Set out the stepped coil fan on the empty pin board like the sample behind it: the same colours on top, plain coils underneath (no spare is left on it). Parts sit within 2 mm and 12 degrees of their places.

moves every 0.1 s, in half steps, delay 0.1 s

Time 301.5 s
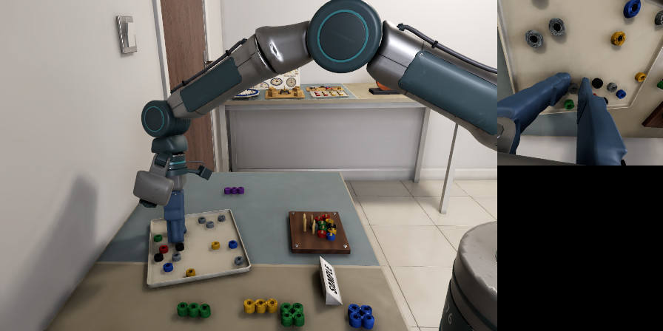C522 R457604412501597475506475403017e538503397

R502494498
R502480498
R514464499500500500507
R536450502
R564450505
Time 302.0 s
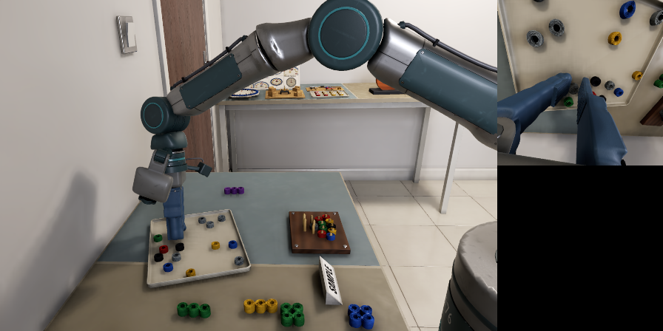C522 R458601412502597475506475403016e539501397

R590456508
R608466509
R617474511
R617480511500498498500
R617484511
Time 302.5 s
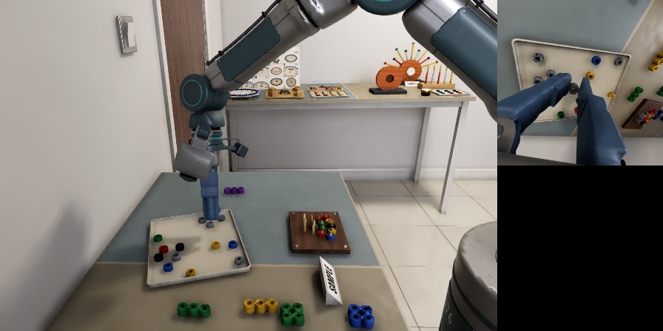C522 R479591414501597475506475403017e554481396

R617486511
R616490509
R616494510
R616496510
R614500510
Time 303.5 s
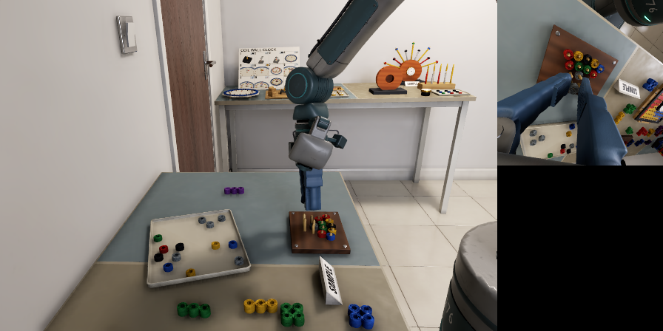C522 R531591419501597475507475404017e583461395

R504500500
hold
hold
R500508498
R500516498
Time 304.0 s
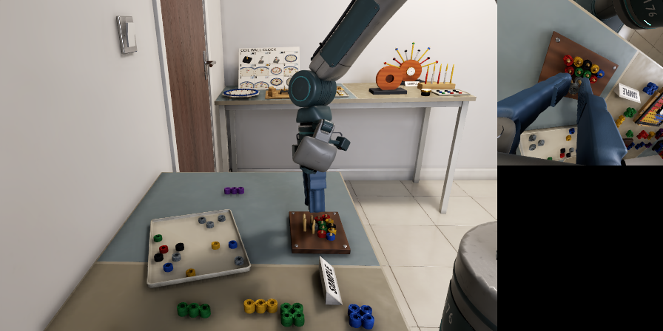C522 R532593419502597475507475404017e583461396

R502520498
R502516498
hold
hold
hold
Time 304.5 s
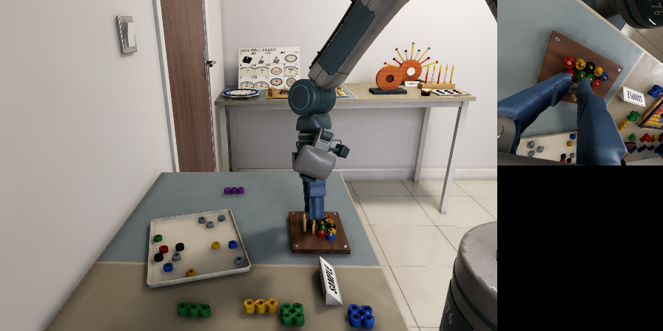C522 R532597419502597475507475404017e581463397

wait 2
R500498500500500500510
hold
R502498498
R502496496
R502488496
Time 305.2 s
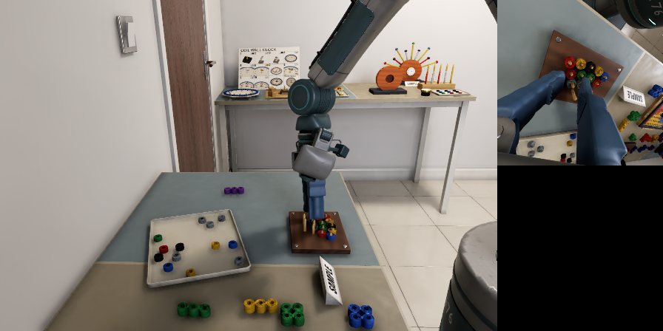C522 R532597419502597475507475404027e581463397

R502476498502500500492
R490468498502492500500
R472466499500480502500
R448472503500460500500
R430482506500440500500
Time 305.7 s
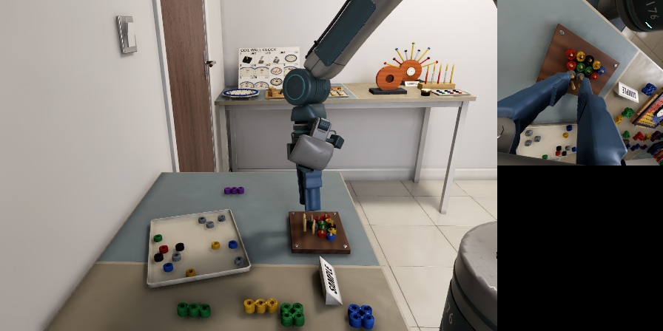C522 R529591419504597476516475404019e582462395

R417490505500426500500
R415494505498422502500
R415496504499420502500
R415498506499420502500
R414502506502422501500
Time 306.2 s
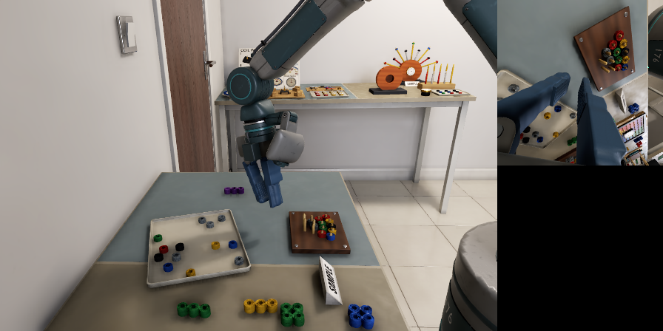C522 R508589421518597483571475434019e567471396

R414506508501422501500
R415510508501422502500
R414512508499422503500
R419520507501422502500
R425526506500422502500
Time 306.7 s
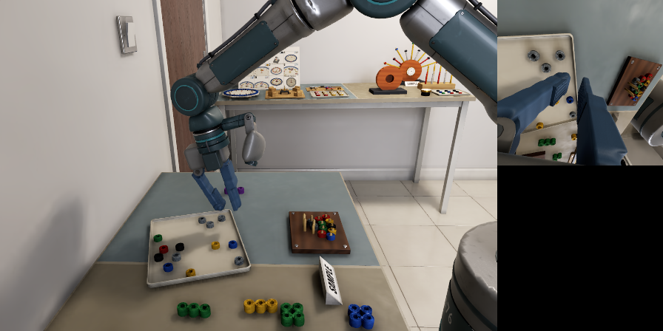C522 R486591423525597498597475493019e550484394

R442528506500432502500
R468524505500454502500
R488518502502474502500
R498508500
hold
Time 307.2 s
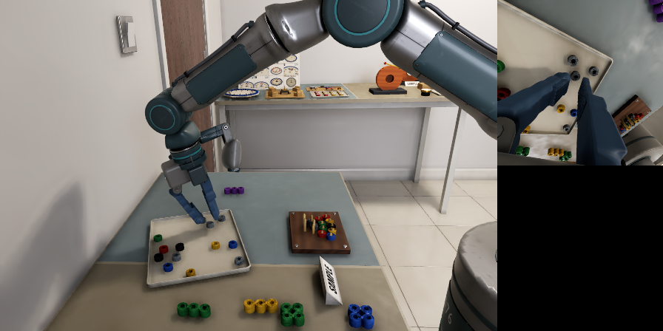C522 R475598425523597509590475535019e542493392

hold
hold
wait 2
R506506500
R510516503
R510524503
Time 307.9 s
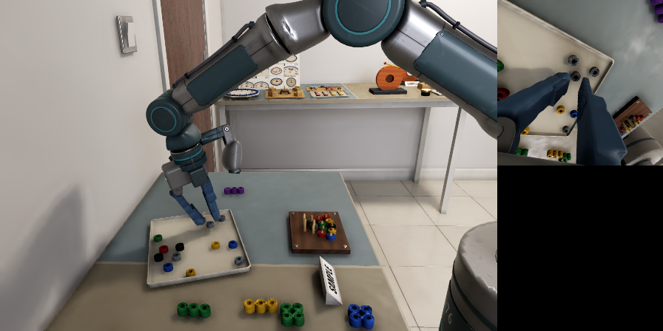C522 R476599425523597509591475534019e542493392

R504524501
R502518499
R501512498500500500500
hold
hold
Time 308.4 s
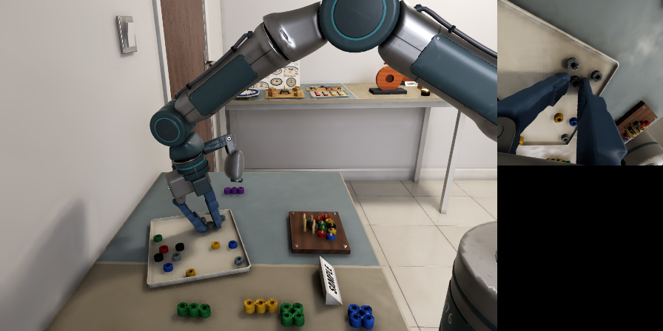C522 R477604425523597509591475534018e541495393

hold
R502502499500500500494
hold
hold
hold
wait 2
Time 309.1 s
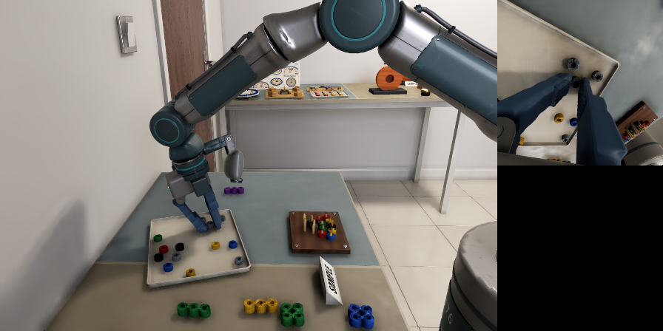C522 R477604425523597509591475534016e541495393

R502494499
R502480499
R513464497
R531452492
R555452486500498500500
R577456481500496500500
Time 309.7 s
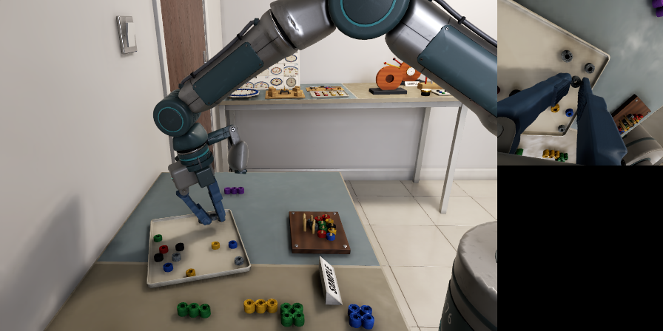C522 R480597424523597509591476534016e544491392

R595466478500496500500
R602472477498496499500
R603480476499496498500
R604484475499496498500
R604488475501496498500
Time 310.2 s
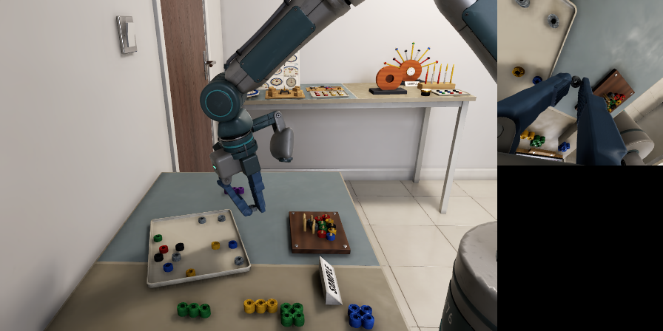C522 R504591419522597509589476538016e560473387

R604490476501496498500
R602496476501494498500
R596504477
R576510482498496499500
R549514488
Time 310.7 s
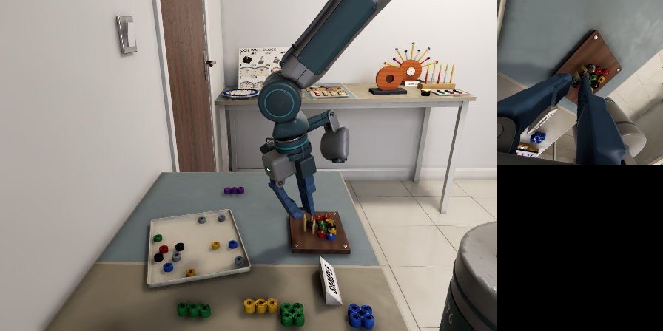C522 R528590413522597511588476541016e576461383

R525512494
R510504497501500498500
R503498499
hold
hold
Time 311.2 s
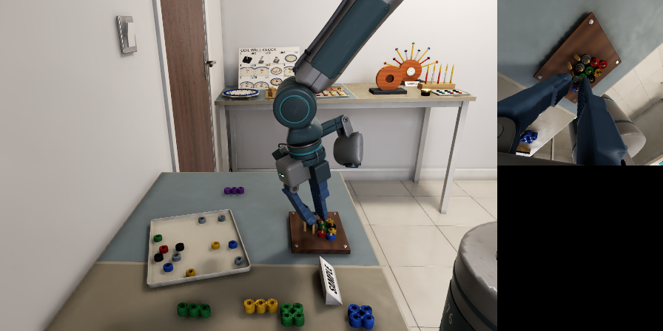C522 R533592412523597510587475542016e579460382

R501508498
R501518498
R503522499
R503518499
R503514499
R501512498
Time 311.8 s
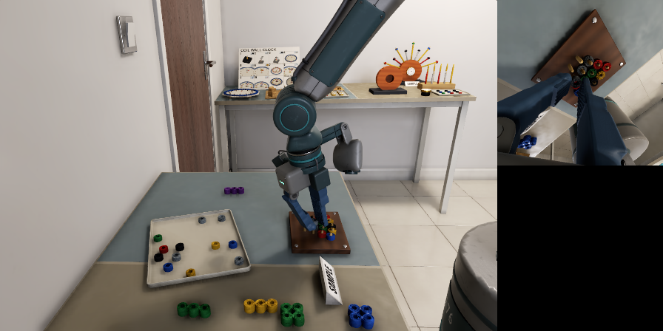C522 R533596412523597510587475542016e576462383

hold
hold
hold
R502498501500500500510
R502498501500500500503
hold
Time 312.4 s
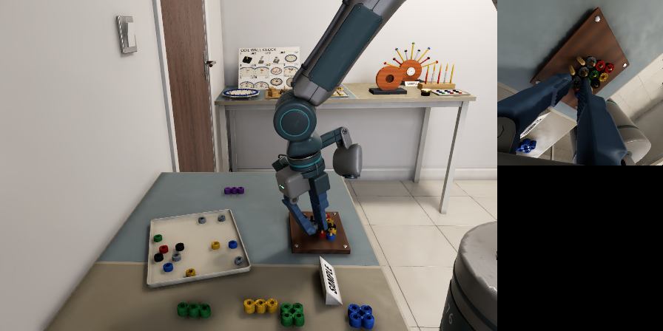C522 R533598412522597510587475542016e575462384

hold
R504494499
R504478499
R499460497
R474454491
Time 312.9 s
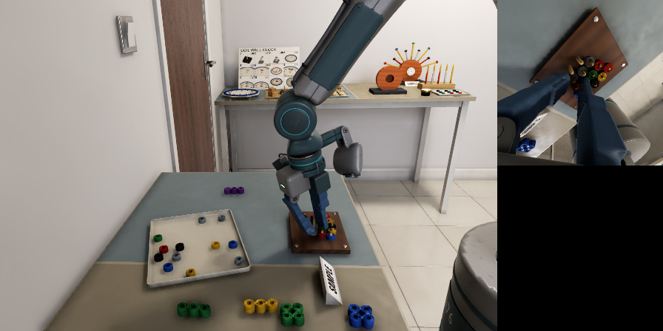C522 R533597412523597510587475542019e576462383

R447462481500498500500
R417476472500496500500
R400484465500494500500
R391490461500494500500
R388494461500494500500
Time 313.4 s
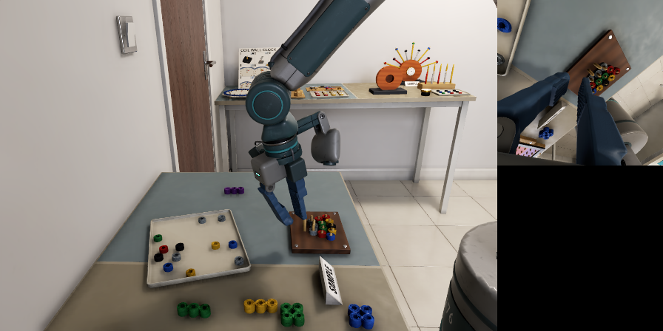C522 R518589407522597511586475544019e572463380

R390498463499494502500
R390500462499494502500
R390502462501494503500
R390506463501494503500
R392512463499494502500
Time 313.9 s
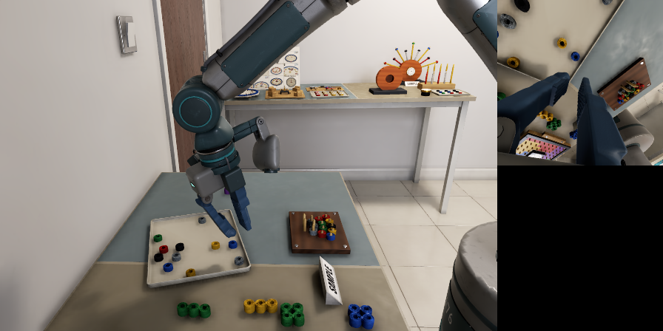C522 R490589398522597512584475549019e555475377

R393516464499494502500
R399524466499494502500
R412530471499494502500
R441530480
R469526491
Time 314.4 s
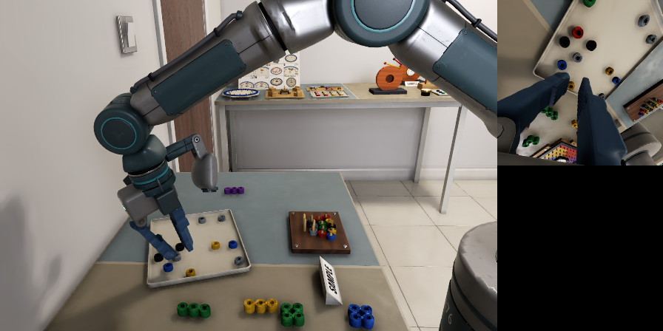C522 R464594389522597513581474553019e538494373

R490514497
hold
hold
hold
hold
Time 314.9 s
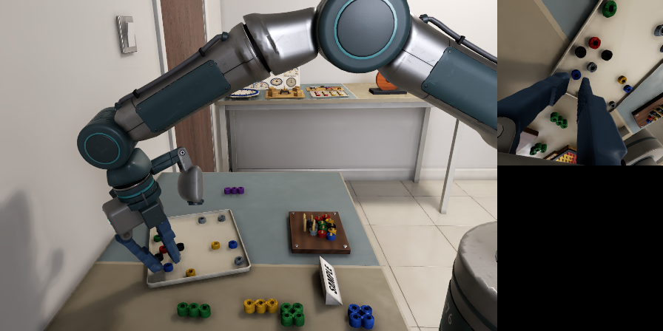C522 R460598387521597513581475553019e534499372

hold
R504498502
hold
hold
R502496501
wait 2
R505508503
R509516505
R509524505
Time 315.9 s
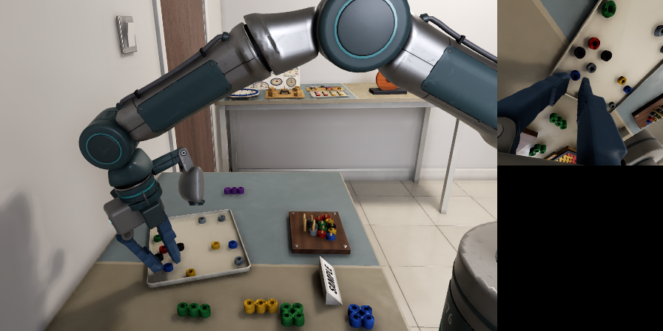C522 R460599388521597513581475553019e534499372

R504522500
R503518499
R503512499
hold
R502502501
